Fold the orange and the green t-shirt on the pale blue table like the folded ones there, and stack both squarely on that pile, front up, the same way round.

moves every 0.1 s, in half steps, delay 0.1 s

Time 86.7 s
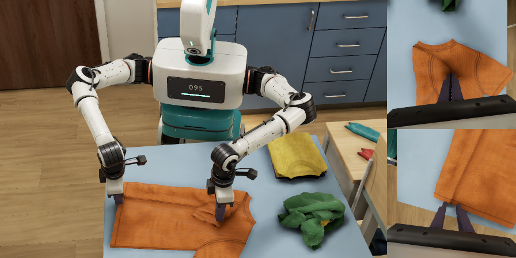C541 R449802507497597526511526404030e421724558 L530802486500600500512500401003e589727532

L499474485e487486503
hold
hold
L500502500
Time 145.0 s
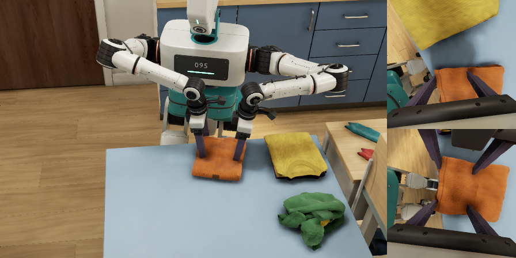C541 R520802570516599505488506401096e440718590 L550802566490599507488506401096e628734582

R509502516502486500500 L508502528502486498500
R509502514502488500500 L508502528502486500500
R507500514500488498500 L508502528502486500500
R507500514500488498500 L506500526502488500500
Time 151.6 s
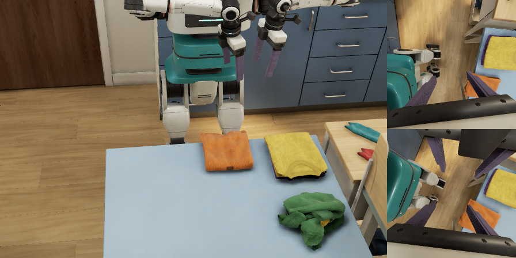C541 R546752617512599512538507408096e463679609 L573755623488599498535502406096e649694658

L495552425478512497497
L495552433478512499500e494514482
L496552437478512499500
L495550443476512499500
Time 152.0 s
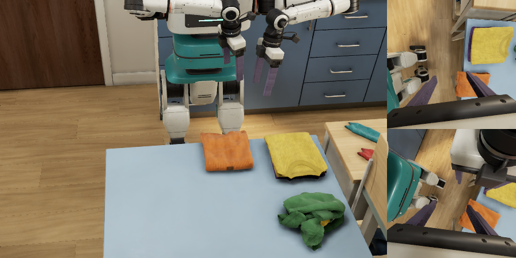C541 R546752617512599512538507408096e463679609 L572767607489598484526487404093e647698652

L494550454476512497500
L494550462478510497500
L493552470478510499497
L493552478478512499500
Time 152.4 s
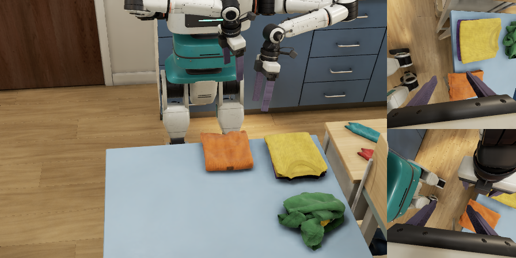C541 R546752617512599512538507408096e463679609 L571778597489594468517470406089e646703648

L495550487478512499500
L495554497475508500500
L493558505473506502500
L491560510472506504500
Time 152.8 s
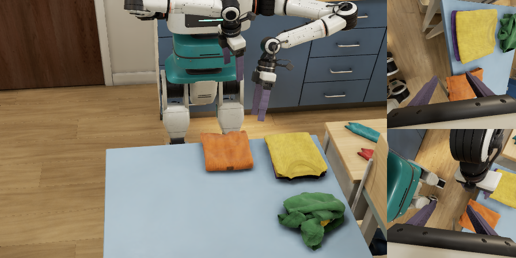C541 R546752617512599512538507408096e463679609 L569790595487587453510454412090e647711648

Re500500500 L493560515470506505500e511564515
L493556515470506505500
L493550515470506505500
L493540513470506503500
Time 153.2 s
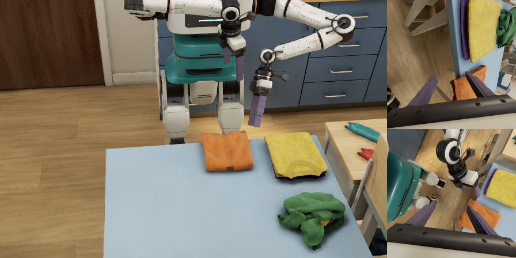C541 R546752617512599512538507408096e463679609 L567804598481575436509437423090e649725651

L493528511470506503500
L494516507470506503500
L497508505469508501500
L497504505467510501500e504542538
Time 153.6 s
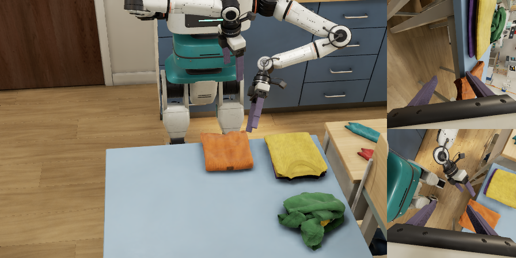C541 R546752617512599512538507408096e463679609 L566810601477559422507421439090e650738657

L497504505467508501500
L497504503469508501500
L495502503469510501500
L495502503469510499500
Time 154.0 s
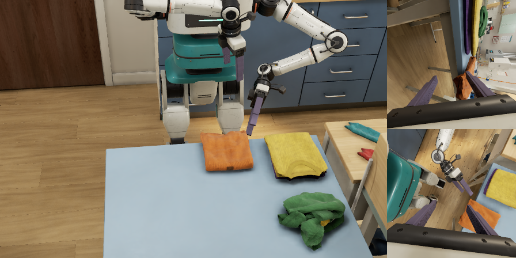C541 R546752617512599512538507408096e463679609 L566811602471538412504409459090e650746663

L495502503469508499500e491532514
L498500502467508501500
L500500502471508502500e489528512
L498500502482506500500
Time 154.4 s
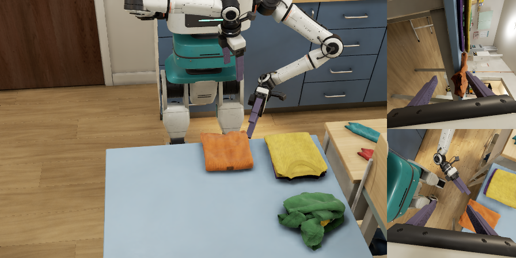C541 R546752617512599512538507408096e463679609 L565811603465517408502402481090e648753666

hold
L500500500500500500500
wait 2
R502502500
R504506499503502497500
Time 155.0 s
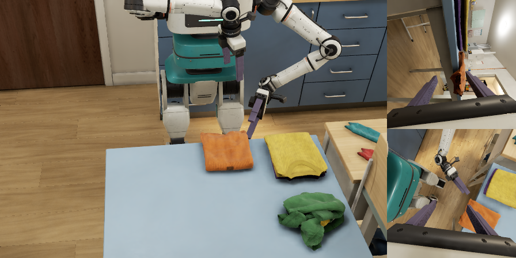C541 R546752617512599512538507408096e463679609 L565811603464512408502401486090e647755667

R511510498506506491500
R515516497507510487500
R521522499510512484500
R527526498515514481500e474546480
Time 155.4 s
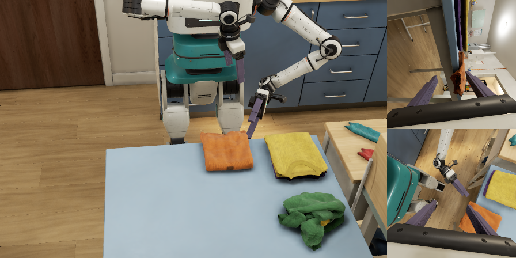C541 R548754617518597515534508406096e461682608 L565811603464512408502401486090e647755667

R530530497518518477500e468558476
R532532495518522473500e464562479
R534532495521526470500e461568483
R534534494526530469500e454574487
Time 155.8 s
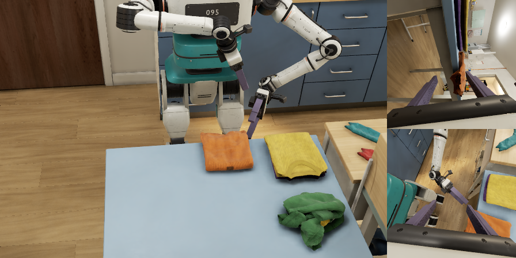C541 R554761616537590523523515404096e455693603 L565811603464512408502401486090e647755667

R533534491528534467500e448580492
R529534490528536467500e447586498
R524534487530538466500e445590506
R516534483535542465500e443592516
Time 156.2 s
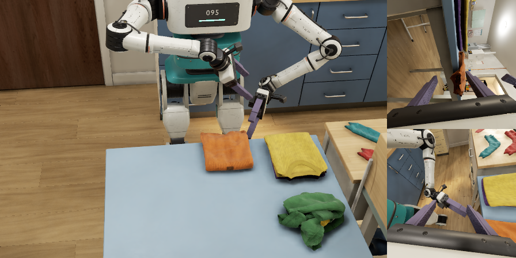C541 R562768614563573528505532405096e445711601 L565811603464512408502401486090e647755667

R506532481536544467500e441594525
R496532481536546467500e436592537
R485534478536550467500e436586547
R472536477538550470500e438578556
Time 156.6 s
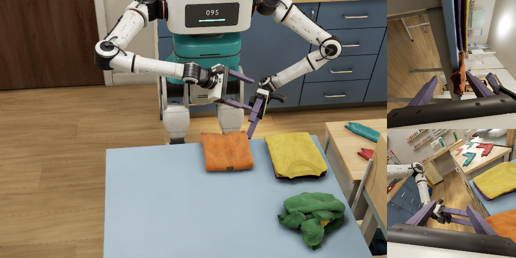C541 R563776610586547519486558420096e431731607 L565811603464512408502401486090e647755667

R460534478537550472500e441570562
R449536480535550471500e441560569
R438534486535550473500e442550573
R427532489532548475500e445540578
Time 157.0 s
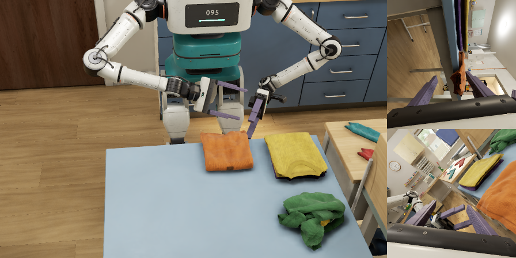C541 R555784606597524493476582447096e418747620 L565811603464512408502401486090e647755667

R416534491530548478500
R412528498528546478500
R409526504527544482500 L500500500
R406520509524542483500
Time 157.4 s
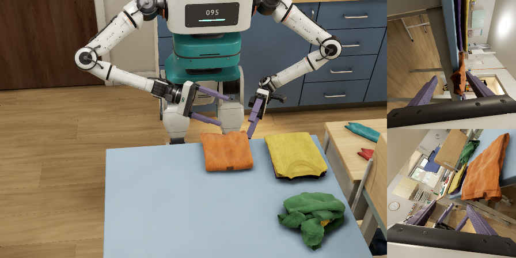C541 R537791604592512462478595478096e406753637 L565811603464512408502401486090e647755667

R407516512520540484500
R410512516518536486500
R416508518515534487500
R422504517512530491500
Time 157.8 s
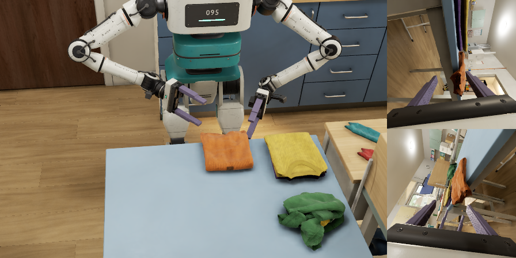C541 R516794607578511438486599500096e397751651 L565811603464512408502401486090e647755667

R429500516510526492500
R437498516508524492500
R447496517506520493500e487486528
R458496513505516495500e490488524
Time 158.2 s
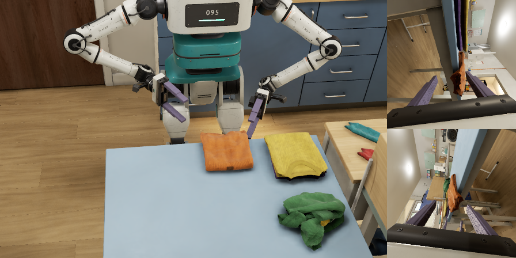C541 R500795611564512424494599511096e393746658 L565811603464512408502401486090e647755667

R469496509503512497500
R478498505500508498500
R489500504
hold
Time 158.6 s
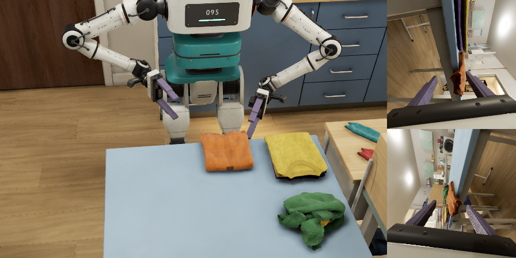C541 R492794613557512419498599514096e391744662 L565811603464512408502401486090e647755667

R500500500
hold
hold
R505520477494502499500 L495502503492498500500
R513540454488504497497 L489504504484496498500
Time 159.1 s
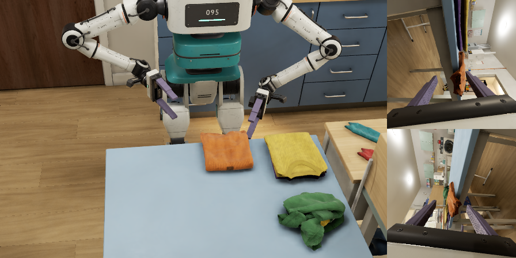C541 R492794613557512419498599513096e391744662 L565811603464511407502401487090e647755667

R516544448486504499500 L485504503480496497500
R515540452488504499500 L487504503480496497500
R516538457488504499500 L487504503480494499500
R518534459486504499500 L487502501480494499500
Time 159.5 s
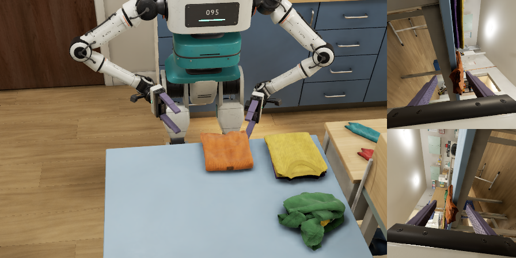C541 R495804602555502416500600502093e398756658 L562812604467498406500400502090e641763665

R518528465486504499500 L488502499480496497500
R519522470488504499497 L488502499480496497500
R520514474488504499500 L488500499480496497500
R520508476486504499500 L488500499482496498500
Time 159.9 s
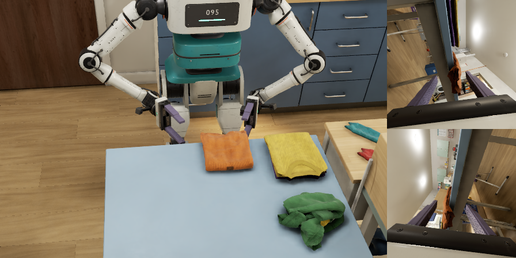C541 R500809594552492415502600491090e406766655 L559813604470483406499402518090e634771665

R521506482482504498500 L489500495482494498500
R522502485479506495497 L487500493480494499497
R525500487477506495500 L488500489480496499500
R529498490476506497500 L489496485480496499500
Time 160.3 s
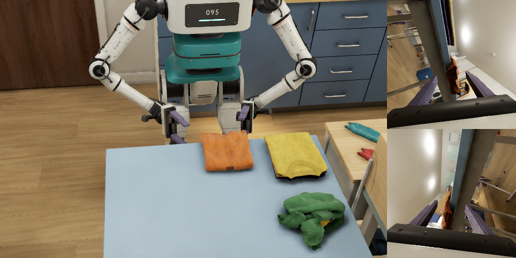C541 R505810590549477416504597476087e415775654 L556813603473469409497406533090e626777664

R530498493476506497500 L491496484480496499500
R530498495476506497496 L491496484482496500500
R531498497484504498500 L492494482488498499497
R531496497492502498500 L492492482496498499495e489500483
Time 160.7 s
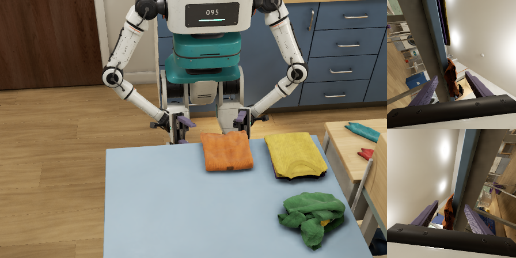C541 R511810589544461419505591458083e427783653 L554812599476456414495412546083e618782662

R534496495496500499500 L494492480
R535496498496500499497 L495490478
R535496500496500499500 L495488476
R535494500 L497488477
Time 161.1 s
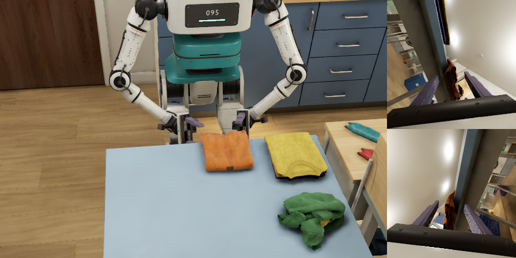C541 R519809588543457421506589455080e435787652 L553810594476456414494412547082e616782659

R523496499498500502500 L499492485
hold
hold
hold
L500500500
